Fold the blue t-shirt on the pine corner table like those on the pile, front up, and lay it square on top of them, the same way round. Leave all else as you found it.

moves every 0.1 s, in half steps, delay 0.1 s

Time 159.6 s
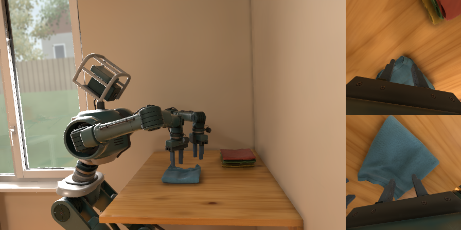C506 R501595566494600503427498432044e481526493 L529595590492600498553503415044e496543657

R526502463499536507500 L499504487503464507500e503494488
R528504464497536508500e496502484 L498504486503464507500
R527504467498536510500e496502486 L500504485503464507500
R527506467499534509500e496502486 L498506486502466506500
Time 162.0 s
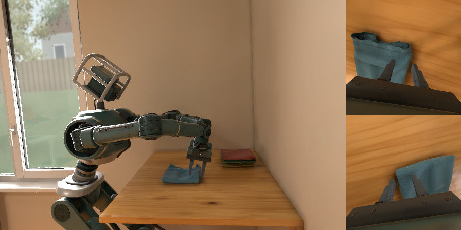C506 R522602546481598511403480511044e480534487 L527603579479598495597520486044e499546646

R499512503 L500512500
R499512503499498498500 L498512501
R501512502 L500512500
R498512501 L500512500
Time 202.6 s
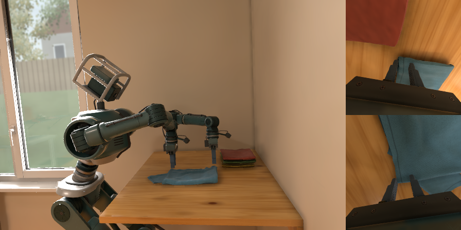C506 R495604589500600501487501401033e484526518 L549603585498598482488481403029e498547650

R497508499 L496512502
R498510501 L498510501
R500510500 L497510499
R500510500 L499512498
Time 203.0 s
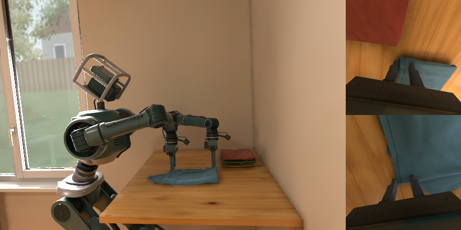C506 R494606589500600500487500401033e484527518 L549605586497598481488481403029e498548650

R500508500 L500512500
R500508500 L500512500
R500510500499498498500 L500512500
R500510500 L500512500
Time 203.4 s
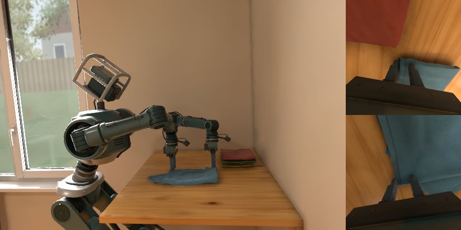C506 R494607589500600500487500401033e484528519 L549607585497598481488481403029e498549650

R500510500500500500500 L500512500
R499508498 L500512500
R500508500 L500512500
R500508500 L500512500
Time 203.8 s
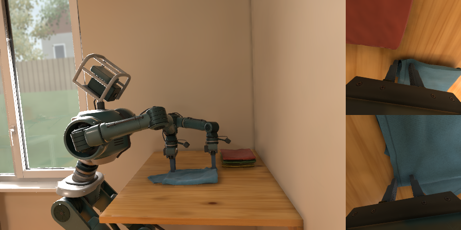C506 R494609589500600500487500401033e484529519 L549610585497598481488481403029e498551650

R500508500 L500508500500500500497
R500500500 L500500500500500500496
hold
hold
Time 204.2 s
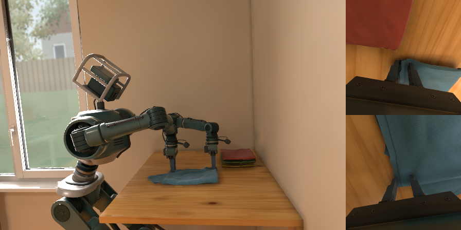C506 R494610589500600499487499401033e484530519 L549610585497598481488480403025e498551650

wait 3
L500502500500500500503
R500504500 L500504500
L499506498
R500504500
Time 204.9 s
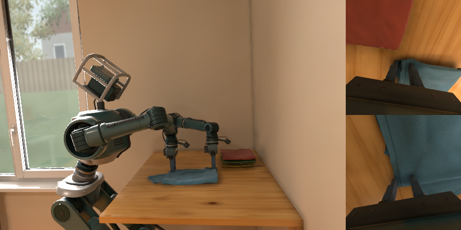C506 R494610589500600500487500401033e484530519 L548610585497598480488480403028e498551650

R500506500 L499508498
hold
R500506500
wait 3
R500506500500500500490 L499508498500500500493
R500506500500500500490
R500506500501500502490
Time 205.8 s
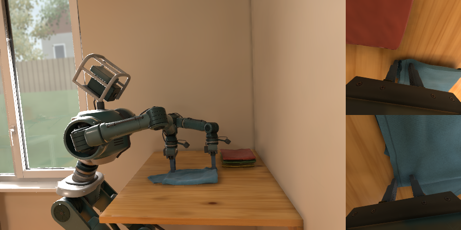C506 R494610589500600499487499401031e484530519 L549611586498598481488481403023e498551650

hold
hold
R501506502502500499497
hold
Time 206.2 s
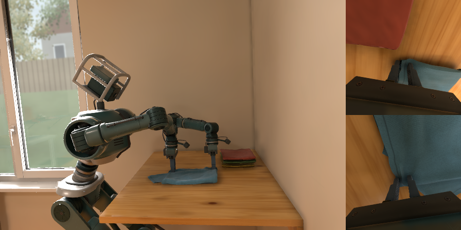C506 R494610589500600499487499401019e484530519 L548611585498598481488481403022e498551650

hold
R500506500
hold
hold
R500506500500500500494 L499508498500500500491
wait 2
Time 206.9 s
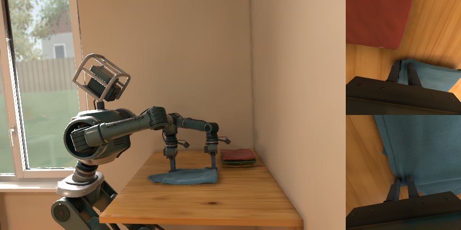C506 R494610589500600499487499401019e484530519 L548611586498598481488481403021e498551650

R501506502
hold
hold
R501506502503500501493 L500508500501500502493
R501506502503500501493 L500508500501500502493
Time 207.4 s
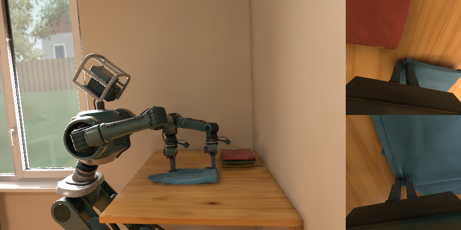C506 R494610589500600499487499401010e484530519 L548611585498598481488481403012e498551650

R500506500500500500495 L501508502500500500494
hold
hold
L501510502
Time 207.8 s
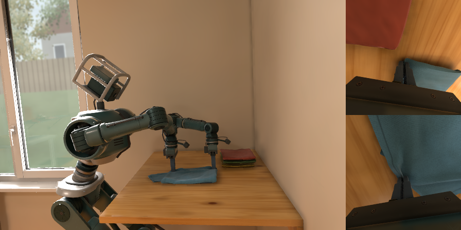C506 R494610589500600499487499401003e484530519 L548611585498598480488480403004e498551650

hold
hold
hold
R501508502
hold
R500506500
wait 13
L500508504
hold
L501510502
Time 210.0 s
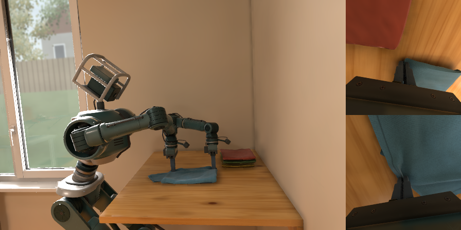C506 R494610589500600499487499401003e484530519 L548611585498598480488480403004e498551650

L501510502
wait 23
R500500500 L501502502
R499494498498500501500 L500494500
R500484496496500502500 L499484498503502501500
R500474496496500502500 L498476496
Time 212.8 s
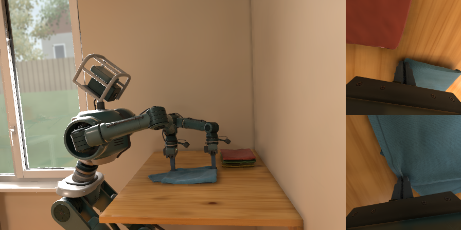C506 R494608588500600498487498401003e484529519 L548609585497598481487481403004e498551650

R500470496496500502500 L500470494
R500470494494500502500 L500470494
R498470496494500500500 L500470494
R498472496494500500500 L500472494
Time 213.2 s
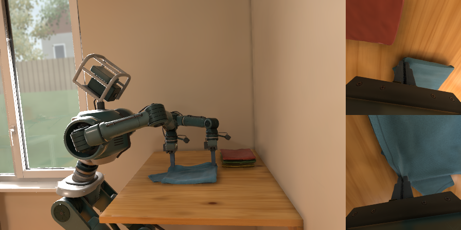C506 R494602587499600495487495401003e483526519 L548604584497598481487481403004e499549649

R498478496 L500478494
R500484496498500501500 L500484496
R501490497498500501500
L500496500
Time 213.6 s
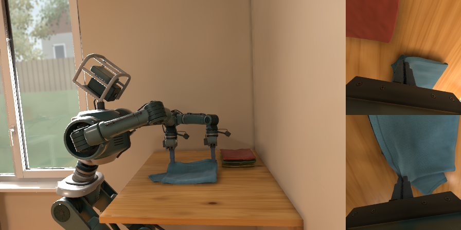C506 R494598587498600492487492401003e483523519 L548599583497598481487481403004e499546648

hold
hold
R498490496 L498488496502500499500
R497476493 L497476493
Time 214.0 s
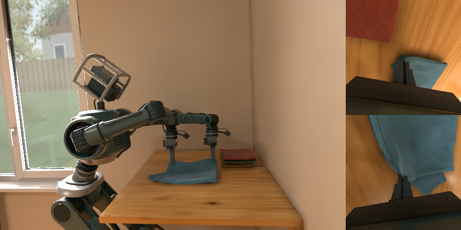C506 R494598587498600492487492401003e483523520 L548599583497598481487481403004e499546648

R495462487497500499500 L496462484502500499500
R495456483 L494456481504500500500
R494452476 L494452476e503464477
R492452471498500501500 L492450471504500500500e504468472
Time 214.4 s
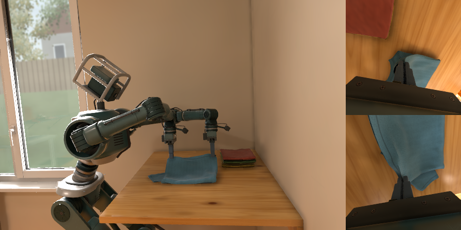C506 R493589584499600491487491401003e481519517 L547590579497599484487484402004e499543646

R489452470500500500500 L490450467506500498500e504470468
R489454470 L490454465506500500500
R490460465503500501500 L490460465506500500500
R490466467504500500500 L490466465506500500500
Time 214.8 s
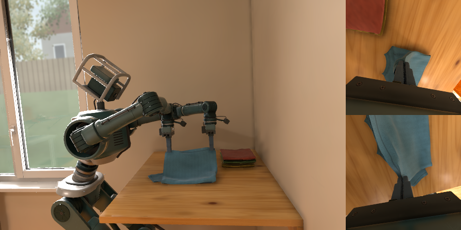C506 R491579577499600491487491401003e479514510 L545580573498599488487488402004e500536639

R491474469 L491474469506500500500
R493480477 L494480474506500498500
R496490486500500500500 L496490486
hold
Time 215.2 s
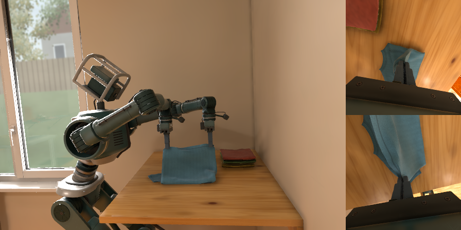C506 R489574571499600493487493401003e477511501 L543575566499600492487492401004e500532631

hold
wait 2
L500500500 B500499500
B500495500
B501490500
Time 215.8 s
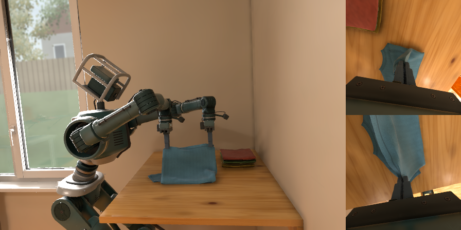C506 R489574571499600493487493401003e477511501 L543575566499600492487492401004e500532631

B502485500
B502480500
B502475500
B502471500
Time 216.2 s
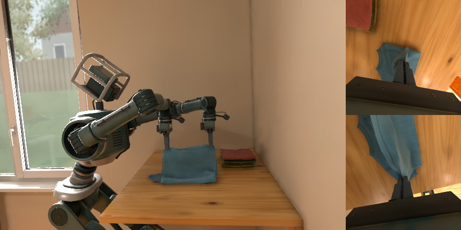C506 R489574565499600493487493401003e476511495 L543575560499600492487492401004e500532625

B503468500
B503466500
B503464500
B503463500
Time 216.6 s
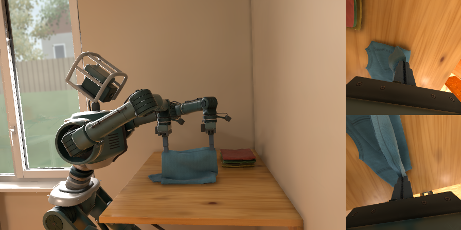C506 R488574552499600493487493401003e476511482 L543575547499600492487492401004e499532612

B504463500
B504463500
B503464500
B503466500
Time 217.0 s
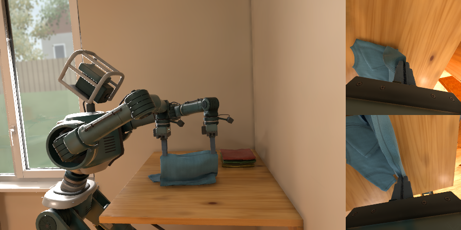C506 R488574534499600493487493401003e475511462 L542575529499600492487492401004e499532592

B503469500
B502473500
B502477500
B502481500
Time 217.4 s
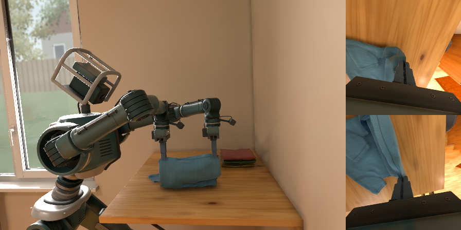C506 R487574522499600493487493401003e474511452 L541575518499600492487492401004e498532582

B501485500
B501490500
hold
hold
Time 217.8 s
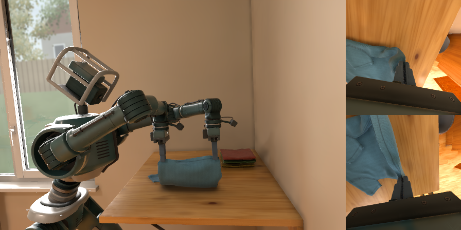C506 R487574515499600493487493401003e474511446 L541575511499600492487492401004e498532576

hold
hold
hold
hold
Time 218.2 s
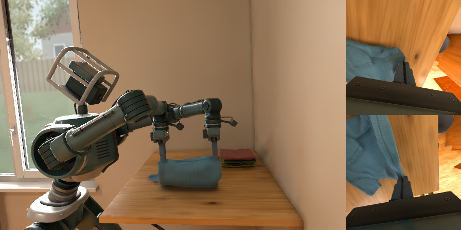C506 R487574516499600493487493401003e474511446 L541575511499600492487492401004e498532576

R498508494502500499500 L499508492502500499500
R496518486506500500500 L495516483504500500500
R494526481509500501500 L494524474506500500500
R494530476511500500500 L494528470508500499500
R494536474512500497500 L492534466508500499500
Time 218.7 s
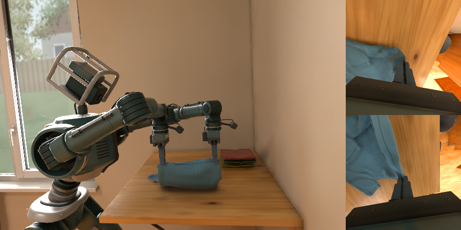C506 R486578513499600497487497401003e474513441 L540578508499600495487495401004e498533572

R492542471514500498500 L491538463510500498500
R489544470514500498500 L491542463510500498500
R490546467516500497500 L490544461511500500500
R491548469516500497500 L490546461513500499500
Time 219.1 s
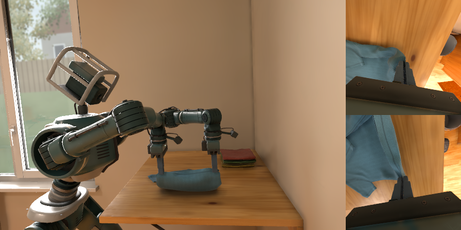C506 R484586507501600507487507401003e473519430 L538586500501600501487502401004e498536563

R491548469517500499500 L492546460512500497500
R492546471516500497500e478534442 L492548464510500498500
R493544473516500497500e476532447 L493546468510500498500
R494540476514500498500e477530455 L493540473508500499500
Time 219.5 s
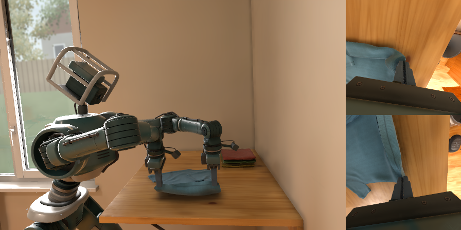C506 R483596501503598519487519403003e469527418 L536596492501599510487510401004e496541551

R495536478513500499500 L494536476508500499500
R495528483510500498500 L496530480506500500500
R496522486508500499500 L496524484506500498500
R497514493 L499512492
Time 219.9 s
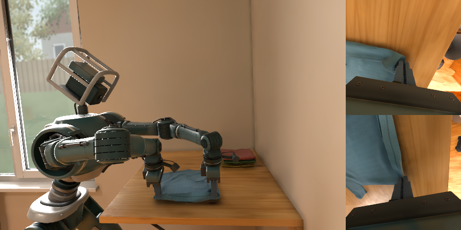C506 R482604496504596529487529405003e464533409 L535604487502599516487516402004e493545541

hold
L500500500
hold
hold
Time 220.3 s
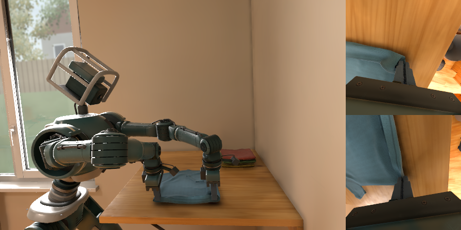C506 R481605495504595530487531406003e463534408 L535605486503598517487517402004e492546539

hold
R501502497 L500504496498500501500
R501506493497500499500 L500510494496500502500
R501510491496500500500 L499512492494500502500
R500508494 L499510492
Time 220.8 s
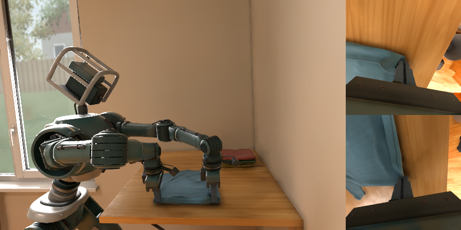C506 R481606494504596529488529405003e463534407 L535607485502599515487515402004e492547539

R499506498498500501500 L500506496498500501500
R499502498 L499502498
hold
hold
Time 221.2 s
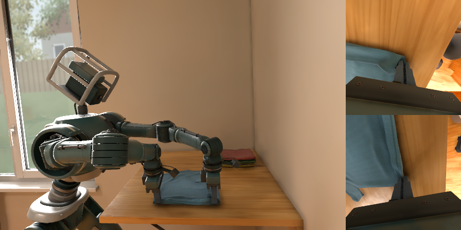C506 R481607494504596528487528405003e464535408 L535608484501599514487514402004e492548538

hold
R500500500500500500517 L500500500500500500516
hold
hold
hold
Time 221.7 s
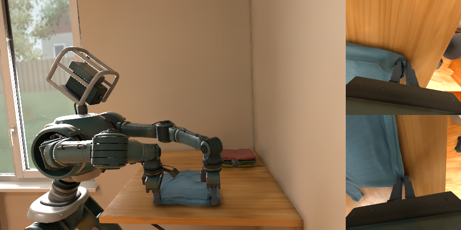C506 R481607494504596528487528405013e464535408 L535608484501599514487514402018e492548539

hold
hold
hold
R501502497496500500500 L500500496496500500500
R500502494490500502500 L499500492490500502500
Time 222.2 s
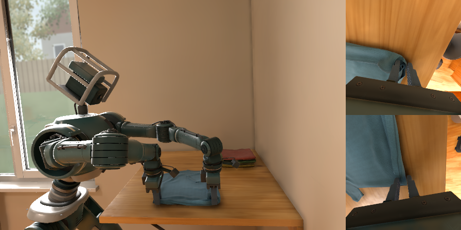C506 R481607494504596527487527405020e464534408 L535608484502599513487513402020e492548539

R498502490486502502500 L498502490487500501500
R496502486486502502500 L499502487487500501500e506496519
R497502482484500503500 L497500484486500502500
R496502476484500503500 L499500483486500502500
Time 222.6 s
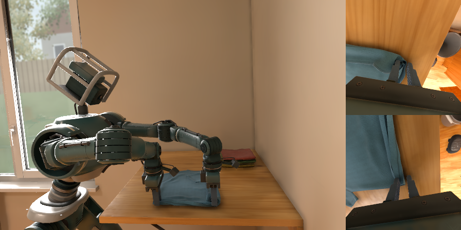C506 R481608491503598518486518403020e465533410 L534608481501600505487505401020e493548542

R495502467484500503500 L498500479484500503500
R494502459482500503500 L498500475484500503500
R493502457482500503500e496482500 L497500471484500503500
R494500461486502502500 L496502469486500502500
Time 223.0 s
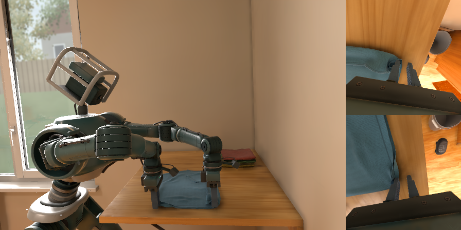C506 R480608484501600505486505401020e465531411 L534608477499600493487493401020e494548544

R497492473492508501500 L495498474486500502500
R497484484496514502500 L496494480487500501500
R499474492498516501500 L495480489489500500500
R500468496500516500500 L493468494494500500500
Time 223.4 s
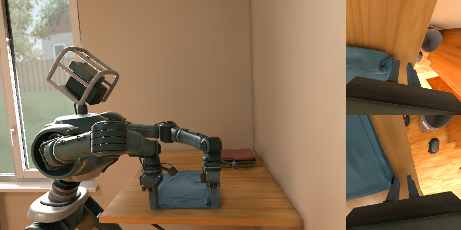C506 R479606479500600500479500402020e463528409 L533607472498599483487483402020e494549544

R499466498500514500500 L494460496494500500500
R500466500500512500500 L493460499
R500478500500508500500 L496474500
hold
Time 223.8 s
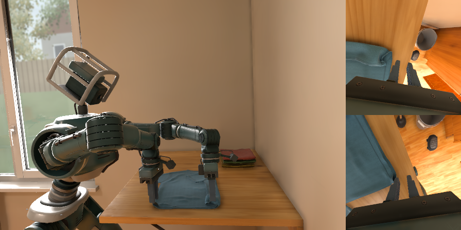C506 R479599478500600500470500405020e461524408 L531599471498598480487480403020e495547547

hold
L500500500
hold
B499504500
B498510500
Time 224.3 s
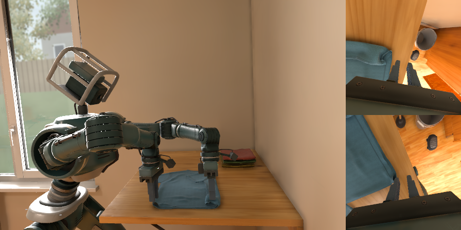C506 R479599478500600500469500405020e461524408 L531599471497598480487480403020e495546547

L501498502498500501500 B496517500
B495524500
B493529500
B493532500
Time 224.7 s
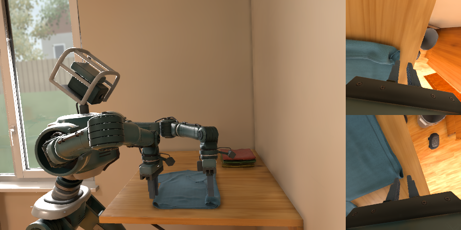C506 R478599486500600500469500405020e460524415 L531598479497598479487479403020e495546554

B492534501
B492534501
B493533500
B494530500
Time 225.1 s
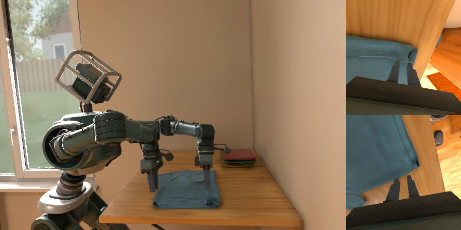C506 R477598503500600500469500405020e459524433 L529598496497598479487479403020e493546572

L500502500 B494526500
B495520500
B497514500
B499507500
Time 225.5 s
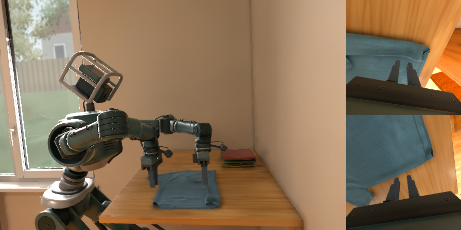C506 R476598513500600500469500405020e458524442 L528598506497598479487479403020e492546582

hold
hold
hold
hold
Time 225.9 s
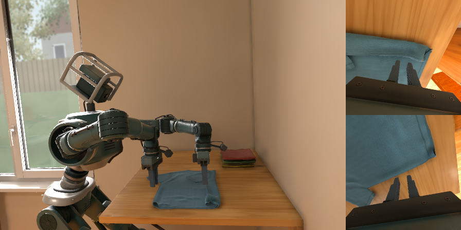C506 R476599513500600500469500405020e458524443 L529599506497598479487479403020e492546582

R501500493500508500512 L491496515501492502512
R501498487500516500500 L482492529503484501500
R502498484500520500500 L477490538505478502500
R502498484500520500500 L473492539505476502500
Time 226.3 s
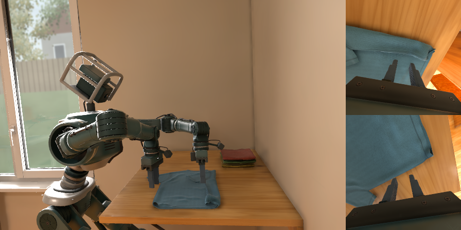C506 R476598511500600500462500407032e457524441 L526597510498598480495480402032e494546587

R503500481500522500500 L472492542504474505500
R502500480500524500500 L470492547504472505500
R502500480500526500500 L466494549506472504500
R502498480500528500500 L464496550506470504500e503488553
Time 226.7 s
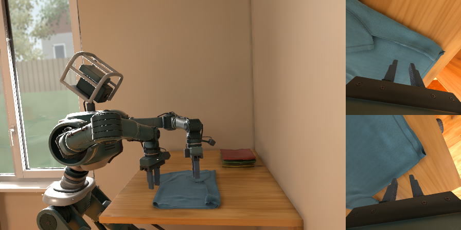C506 R477598507500600500445500416032e453525438 L519596521500599484517484403032e496544601

R504498479500528500500 L463496550506468504500e501486549
R504500479500530500500 L460496554507466506500e499490550
R504500479500532500500 L457498553507466506500e497488549
R504500479500532500500 L455498554507466506500e496492547
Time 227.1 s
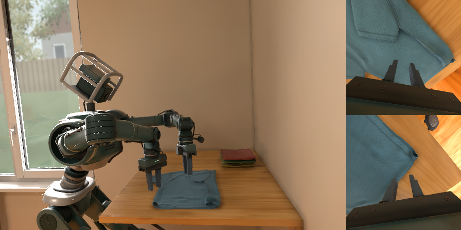C506 R478598503500600500430500428032e451525435 L512595530500599488538489408032e496542609

R502500480500532500500 L453498552507464506500e494492548
R503500481500532500500 L451500553507464506500
R503502481500532500500 L451502553506464504500
R506502482498532501500 L452504551505464502500
